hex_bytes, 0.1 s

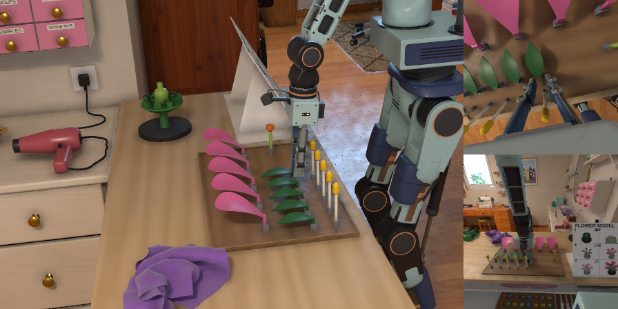R 113 699 1400, -8 100 -1, -11 0 99, 24. Base. Camera 1527, -3 42 90, 100 7 0

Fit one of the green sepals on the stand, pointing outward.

8027F2806800800800D3F800800800
